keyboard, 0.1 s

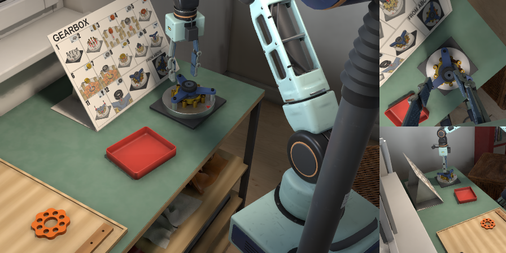R 9 774 1204, 0 100 0, 89 0 46, 60. Base. Camera 903, 2 63 77, 100 -4 0

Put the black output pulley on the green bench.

B 4 -2 0.0
